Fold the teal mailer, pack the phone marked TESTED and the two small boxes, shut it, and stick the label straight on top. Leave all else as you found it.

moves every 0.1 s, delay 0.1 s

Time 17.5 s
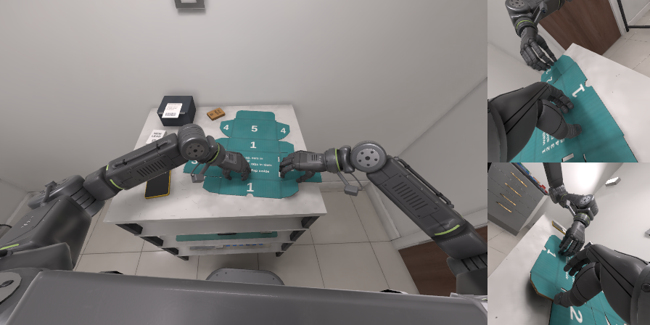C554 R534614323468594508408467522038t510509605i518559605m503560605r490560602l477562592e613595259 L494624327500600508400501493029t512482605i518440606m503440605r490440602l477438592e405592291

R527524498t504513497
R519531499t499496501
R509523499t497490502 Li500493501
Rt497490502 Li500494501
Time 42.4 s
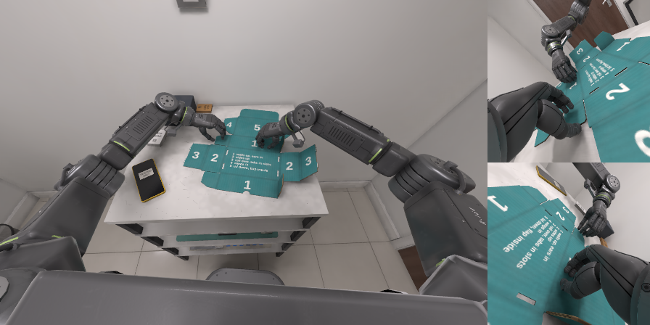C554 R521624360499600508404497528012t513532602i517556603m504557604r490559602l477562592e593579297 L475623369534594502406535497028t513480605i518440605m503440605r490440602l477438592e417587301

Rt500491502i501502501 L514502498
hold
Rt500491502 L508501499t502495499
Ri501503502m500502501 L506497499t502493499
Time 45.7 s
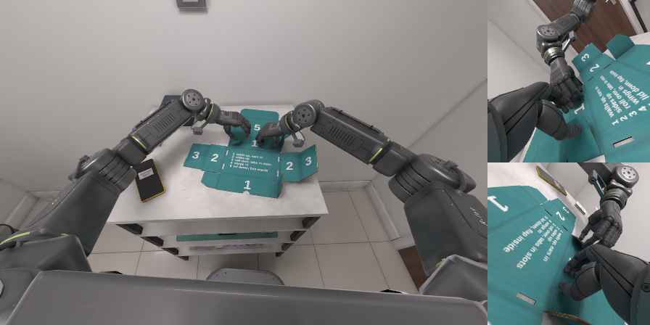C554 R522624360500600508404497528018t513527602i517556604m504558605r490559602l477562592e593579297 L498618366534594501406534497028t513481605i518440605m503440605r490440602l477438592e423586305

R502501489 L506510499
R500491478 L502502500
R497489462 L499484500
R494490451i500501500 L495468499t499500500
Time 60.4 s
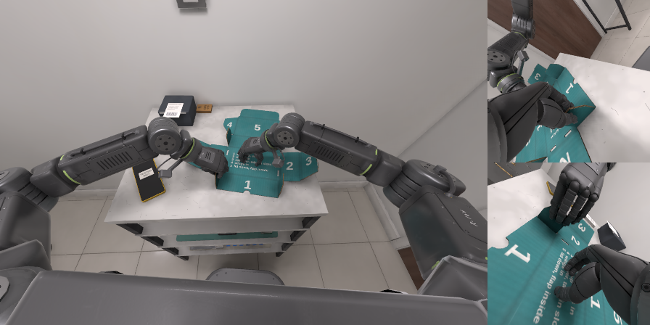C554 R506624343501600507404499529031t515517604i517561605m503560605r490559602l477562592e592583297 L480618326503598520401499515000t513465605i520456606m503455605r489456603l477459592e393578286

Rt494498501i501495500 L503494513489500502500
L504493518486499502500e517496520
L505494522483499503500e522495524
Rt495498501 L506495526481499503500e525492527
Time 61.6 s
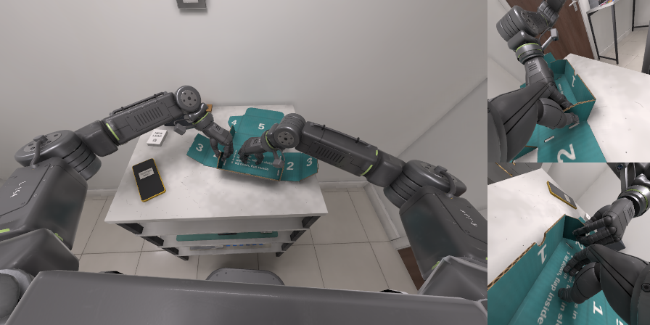C554 R506624343501600508404499529028t508518604i518557605m503560605r490559602l477562592e592583297 L482617342496597478401500515000t515466605i518456605m503455605r489455603l477459592e411572305

Rt506500501i500504501
Rt507500501
Rt508500501i500505501 L501501502500500500500
Rt509500501 Lt499470485m501505498
Rt510500501i500506501
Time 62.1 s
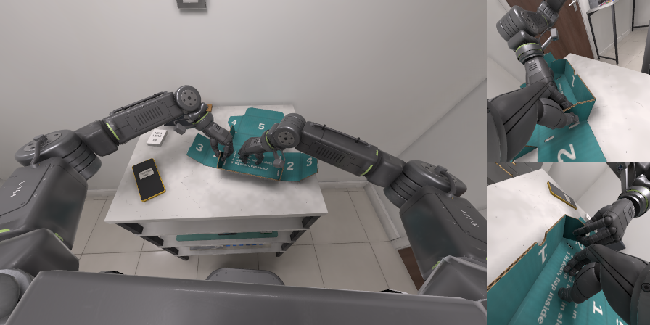C554 R507624343501600508404499528028t508519604i518557605m503560605r490559602l477562592e592583297 L482616342496597478401500516000t515466605i519456605m503455605r489455603l477459592e411572305

hold
Rt511500501i500506501 L501501502500500500500
Rt511500501i500506502 Lt498470484
Rt512500501
Rt512501501i499505501 L501501502
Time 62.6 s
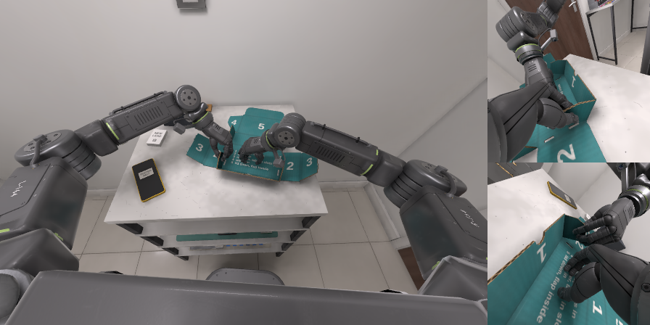C554 R507624343501600508404499528029t510519604i518560605m503560605r490559602l477562592e592583297 L482616341496597477401500516000t515466605i519456605m504455605r489455603l477459592e411572305

hold
Rt512501500 L501503502t498484494i499507498m500503499r501505498
Ri500502501 L502505504502499500500t501500500i500501500m500501500r500501500
Rt512501500 L502507504t500501500i500499500m500499500r500499500l500499500e499498500
Ri500500501 Lt499501500i500498500m500498500r500498500l500498500
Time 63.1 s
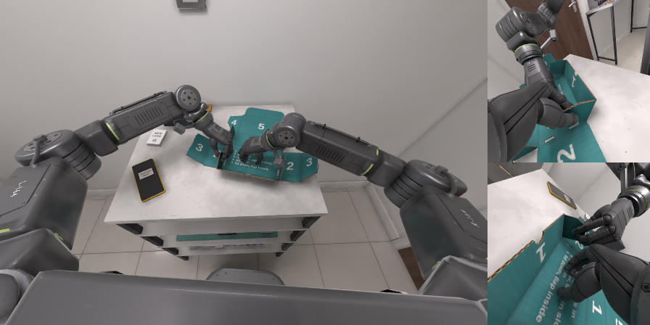C554 R507624343501600508404499528030t511519605i517563606m503560605r490559602l477562592e592583296 L482616341496597478401500516000t515467606i519456606m504455605r489454603l477459592e411572305

Rt512501500 L500503502501499500500t499501499i500497499m500497499r500497500l500497500
Rt513502500i500499500 Lt499502500m500497500r500496500l500496500
Lt499508499i500492500m500492500r500492499l500488500
Ri500498500 Lt499512499i499487500m500487500r500490499l500484500
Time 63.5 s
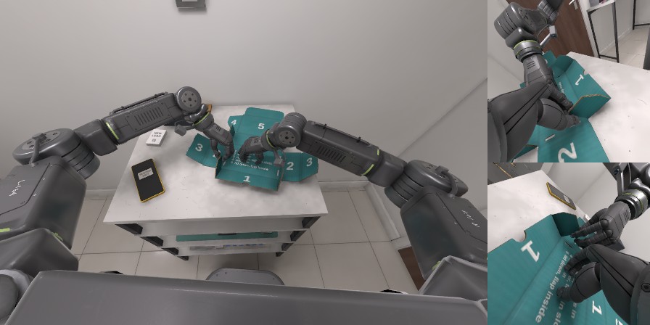C554 R506624343500600508404498528030t511518605i518562606m503560605r490559602l477562592e592583296 L482618342496598479401500515004t515469605i519453605m504452605r489452603l477456592e410571305

Lt499511499l500486500
Rt513502500i500497500 Lm500495500r500494500
Lt499502500l500496500
Rt514503500i499496499
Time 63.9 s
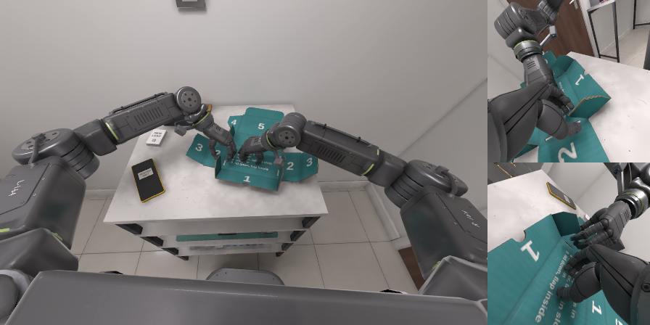C554 R506624343500600508404498528030t511518605i518562606m503560605r490559602l477562592e592582296 L482617342496598479401500515028t513481604i518441605m504440605r489442602l476440592e410571305

L501491505501500500500e502490504
Ri499495499 L503474515502500500500e505474509
L505468531505500499500e514466515
L508476550509500499500e527472519
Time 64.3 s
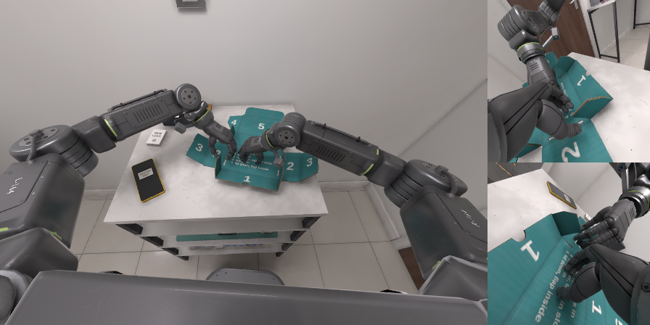C554 R507624343501600508404499528030t512518604i517561605m503560605r490559602l477562592e592582296 L482615344497598480401500515028t513481605i518440605m504440605r489440602l476438592e411568306

Ri500495500 L510492561511500498500e539487520
Rt515504500 L511506564512500498500e548499520
Rt515504499 L509510551510500499500
Ri500495499 L505509530
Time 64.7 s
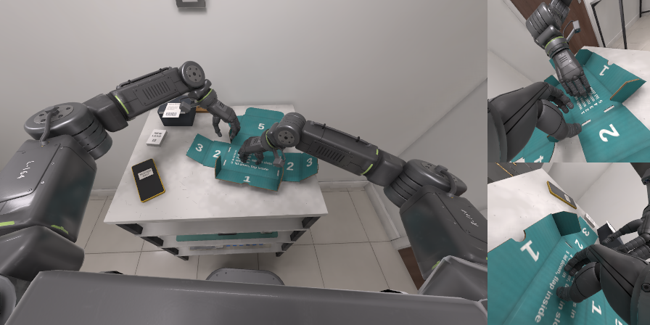C554 R506624343501600508404499528030t512518605i517561605m503560605r490559602l477562592e592582296 L485610362499600491401500515028t513481605i518440605m504440605r489440602l476438592e422561312

hold
Ri500494499
hold
hold
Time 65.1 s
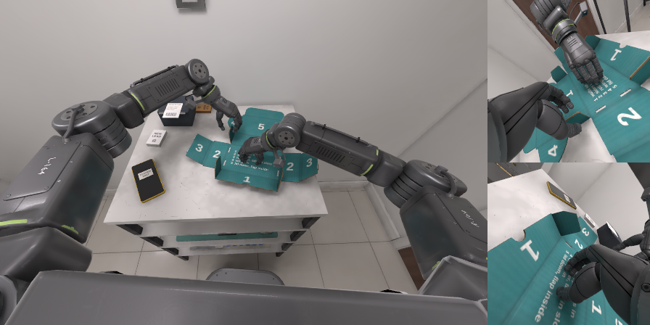C554 R506624343501600508404499528030t512518604i518561605m503560605r490559602l477562592e592583296 L486612370499600496401499515028t513481605i518440605m504440605r489440602l476438592e428562314

Rt515505499
L500500500
Ri500493500
Rt514505500
Ri500492499
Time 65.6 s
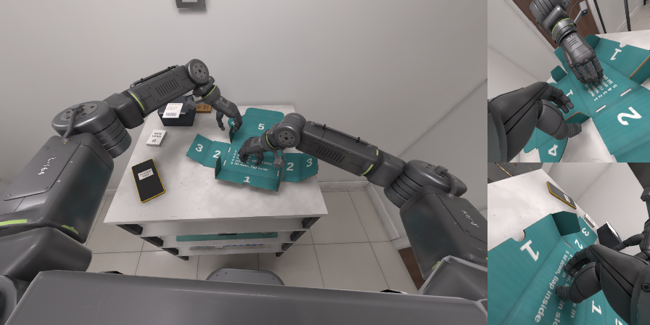C554 R506624343501600508404498528029t515519604i518561605m503560605r490559602l477562592e592583296 L486612370499600496401499515028t513481605i518440605m504440605r489440602l476438592e428562314

Rt508504500
Rt506503500
Rt504502500 L500500500
Rt502500501i500499500 L500500500
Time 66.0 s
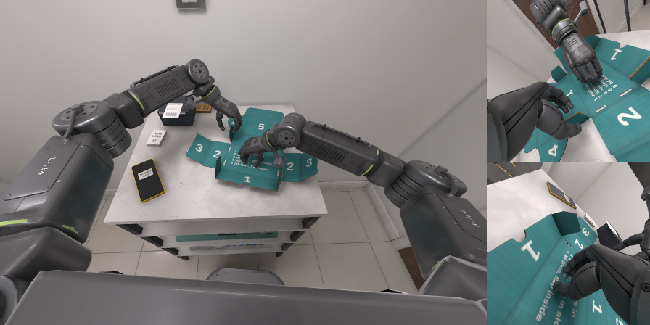C554 R507624343501600507404499528023t521522604i518555605m503560605r490559602l477562592e592583296 L486612370498600496401499515028t513481605i518440605m504440605r489440602l476438592e428562314

Rt501499501 L501503501500501499500t500494500i500504500m499504500r500506500l500505500
R500514498t500499501i500501500 L504509504500503499500
Rt498498502i500502500 L506514508500505499500t500494500m500504500r500506500l501505500
Rt496497502i500503501 L507517510500505499500t500495500i500504500m500505500r500506500l501506500
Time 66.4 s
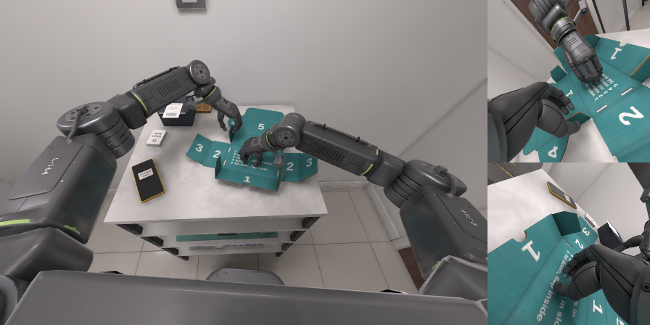C554 R507624343501600507404499528022t520522604i518554604m503560605r490559602l477562592e592583296 L487613371499600496401500517020t513476605i518444605m503444605r489445603l476442592e430563315

Rt495497502i500504501 L506514508500505499500t500496500r500506500l500506500
Rt494496502i500504501 L504509505t500495500i500504500m500505500r500506500l500506500
Rt493495501 Lt500495500i500504500m500505500r500506500l500506500
Rt492494501i500504500 Lt500495500i500504500m500505500r500506500l500506500
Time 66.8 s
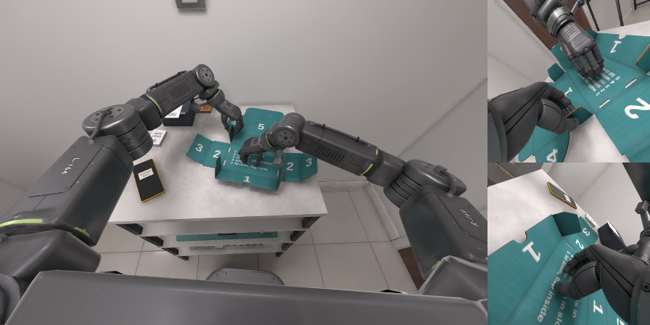C554 R506624342501600506404500529024t518522605i517557605m503560605r490559602l477562592e591582296 L489617373500600496402501522010t513471605i518448605m503449605r489452603l477449592e438565316

Rt492494501i500504500 Lt500495500i500504500m500505500l500506500
Rt491494501i500505501 Lt500497500i500504500m500505500r500502499
Rt490494501 Lt500500499i500504500m500505500
Rt489493501 Li500504500
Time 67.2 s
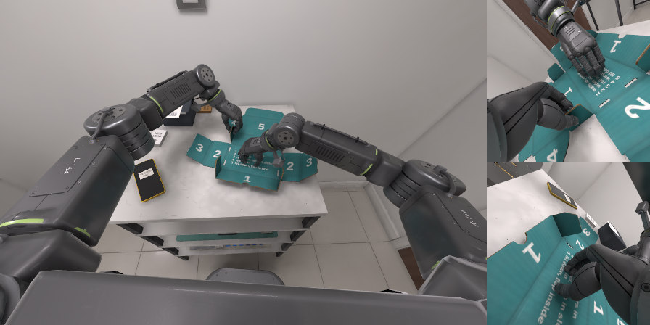C554 R506624342502600506404500529026t517521604i517559605m503560605r490559602l477562592e591583297 L489617374500600496402501522002t513468605i518453605m503455605r489455603l477456592e439565317

Li500505500m500500499
Rt488493500 Lt500493498i500501499m500501499l500503500
Rt487493500i501504500 L499500500502500500500t501485495i499504497m500503498r501502499
Rt486492500 L499498497505500500500t502478491i499507496m501506498r501503499
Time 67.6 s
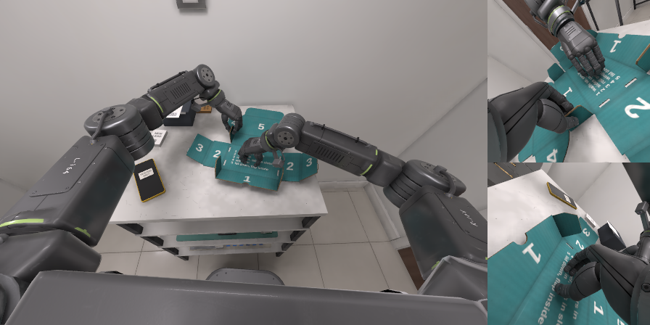C554 R506624342501600506404499529026t517521604i517559605m503560605r490559602l477562592e591583297 L489617374500600496402501522000t513469604i518456605m503456605r489456602l476458592e439565317

L498496492509500498500t503477490i499510496m501507497
Rt485492500 L497494487512500497500r500504498
Rt484492500i501503501 L495494482515499496500t503479491m500508496
Rt484492499 L495495478517500495500e446499480
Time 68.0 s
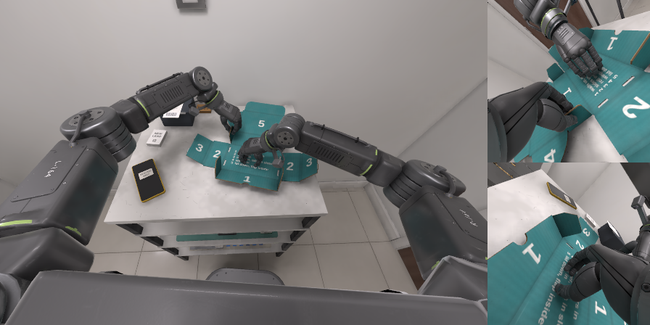C554 R506624342501600506404499529027t516521604i518560605m503560605r490559602l477562592e591583296 L489616371502600508402500522000t512467604i518456605m503456605r489456602l477459592e430565315

Rt483492499 L494498475519500495500e449498479
Rt483492499 L494502473519500495500e453499477
L494505473517500495500
Rt494495500 L495509474514500496500
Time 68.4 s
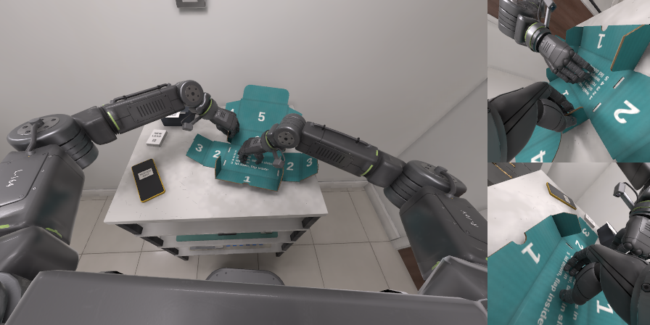C554 R506624342500600507404498529031t503516604i519559605m503560605r490559602l477562592e592583296 L487615364507595531402500522000t510467604i518457605m502457605r489456602l477459592e412564307

Rt500498501i499503502 L495513477509500497500t507478490i499508496m502507497r501503499
Rt503499501m501500500 L496516480
Rt506500501 L498519485501500502500t509478490
Rt508500501i499504502 L502524491501500507500l504501499
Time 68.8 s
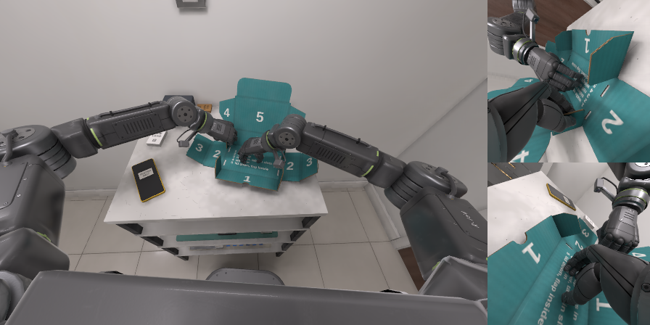C554 R506624342499600507404497528032t500515604i518559605m503560605r490559602l477562592e592583296 L486617358510590542402500522000t509467604i517457604m504457605r489456602l474458593e403566302

R503502500t511501501 L503525496501500509500
R503482501t512502501i498504501 L503525500
R506465497502500497500t511502501 L501521502
R513452488506499497500t504503500i500499500 Lt503480491i500511495r500501500l499500500
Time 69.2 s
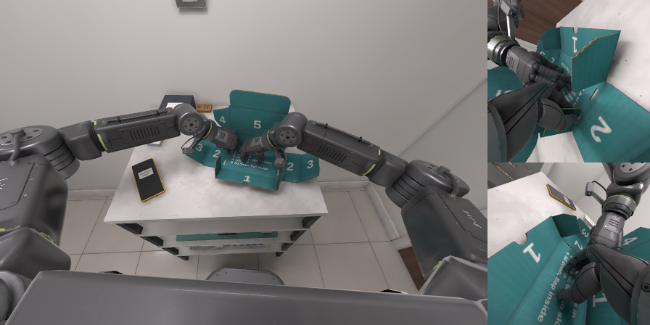C554 R507621342500600507404498528032t511516605i517563606m504560605r490559602l477562592e592582296 L487623356503590544403492522000t515466604i517455605m504457605r490458601l478460591e404566302

R523455475511497496500t500502500i501497499 Lt500479490i500509496
R533467465514495495500
R542479463515495495500
R549488465513496496500
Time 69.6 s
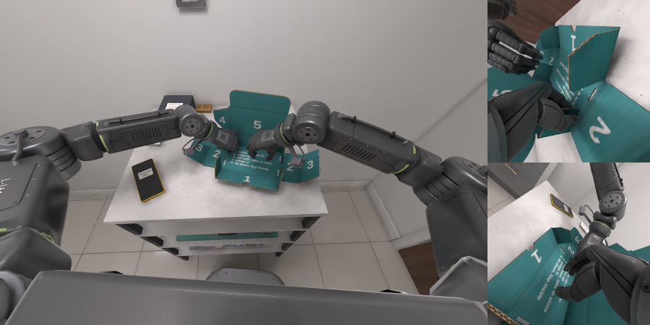C554 R515607334504598520403499525029t513519605i518560605m504560605r490559602l477562592e601576293 L487624356503590544403492522000t514466604i517456604m504457605r490459601l477460591e405567302

R544499474508497497500
R530511485
R514516494 L498511500
R505512498500500499500
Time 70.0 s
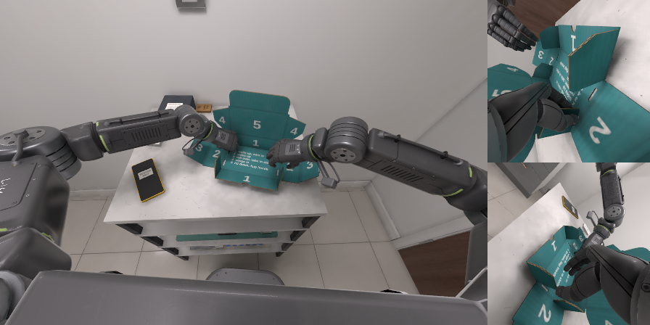C554 R528607327506595530402499522029t513519605i518560605m504560605r490559602l477562592e614572279 L487624356503590544403492522000t514466604i517456604m504457605r490459601l477460591e404567302

hold
hold
R499501500
hold
Rt500504500i500497500m500497500r500498500l500497500 Lt502475488i500511495r500502499
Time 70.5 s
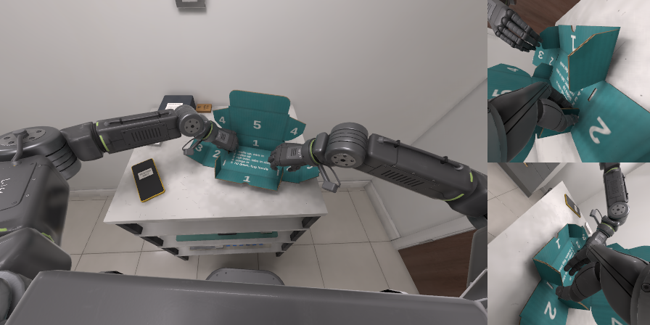C554 R529609326507595530402500522029t513519605i518560605m504560605r490559602l477562592e616573277 L487624356503590544403492522000t514466604i517456604m504457605r490459601l477460591e405567302

R499507501t500506500i500495500m500495500r500496500l500495500 Lt503471485i500514494m500508496
R499513501t500506500i500495500r500496500l500495500 Lt503471484l500501500
R499518502t500505500i500495500m499495500r500495500l500495500 Lr501502499
R499518502t500505500i500495500m499495500r500496500l500495500
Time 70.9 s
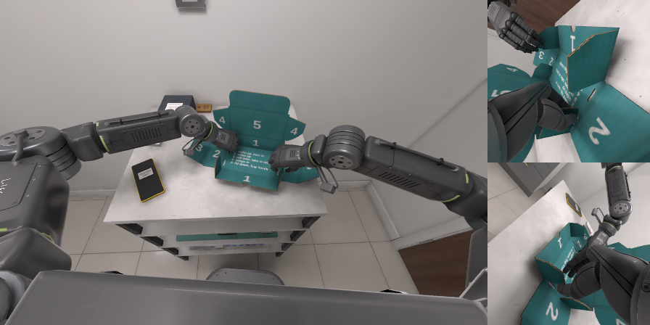C554 R529612327507595530402500522018t513524605i518555605m504555605r490556602l477557592e615574277 L487624356503590544403492522000t513465604i514455604m503457605r489459601l477460592e405567302

R499513501t500506500i500495500m500495500r500496500l500495500
R499507501t500506500i500494500m500495500r500496500l500495500
Rt499506500i500494500m500495500r500496500l500495500
Rt499506500i500494500m500495500r500495500l500495500
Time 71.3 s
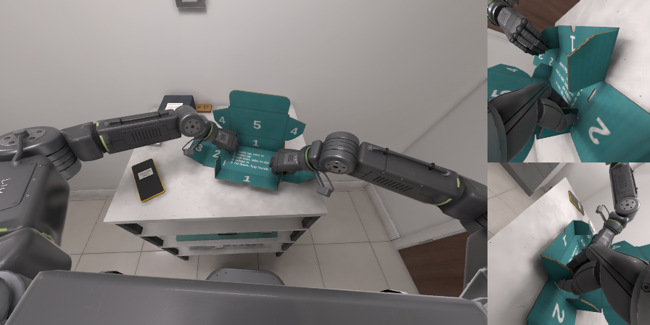C554 R529616327507595530402500522006t513531605i518549606m503549605r490550602l477551592e615576277 L487624356503590544403492522000t513465603i514455604m503457605r490459601l477460591e405567302

Rt500506500i500494500m500495500r500495500l500495500
Rt500503499i500498499m500499500r500494500l500494500
Rt502515494i499492497m500497498r500493500
Rt503526486i499487493m501494496
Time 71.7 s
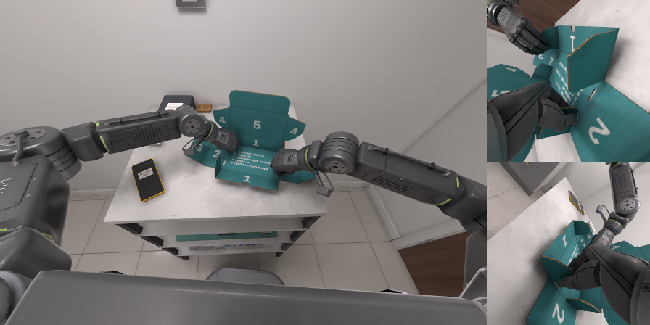C554 R529616327507595530402500522000t512533606i518546606m503546606r490544602l476544592e615576277 L487624356503590544403492522000t513464603i514455604m503457605r490459601l477460591e405567302

Rt505532481i499482491m501492495
Rt504530483m501491495
R497502504497500500500i498481491m500490495l501499500
R495503508494500501500m500489495e494497510
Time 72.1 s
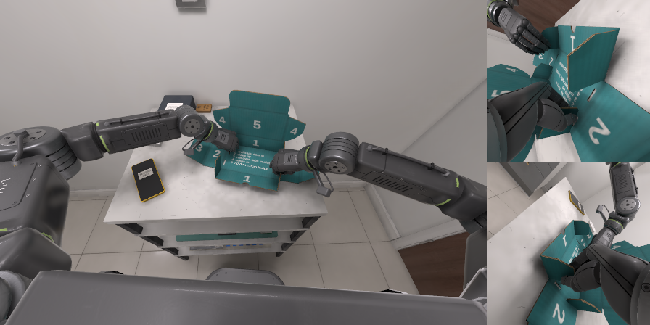C554 R529616327507595530402500522000t513536604i516546606m504547605r490540602l476542592e615576277 L487624356503590544403492522000t513464603i514455604m503457605r490459601l477460591e405567302

R496504513489500502500
R499505516487500503500
R502507517485500504500
R503508517485500504500
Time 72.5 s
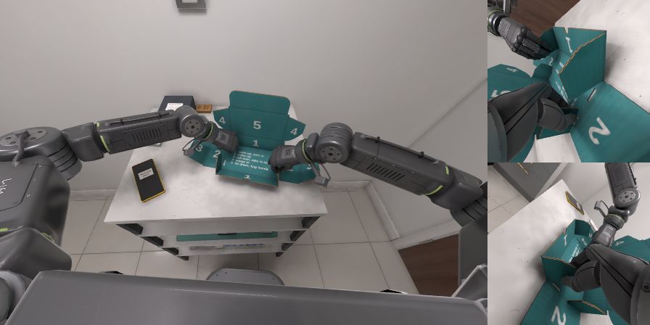C554 R528618331504598518402500522000t512536604i518545605m502547606r490541602l477541592e612576281 L487624356503590544403492522000t513464603i514455604m503457605r490459601l477460591e405567303

R504510516484500504500m502487493r500498499
R503512516484500504500
R503515515484500503500 L498511500505500500500
R502516513486500503500 L497511500512500498500
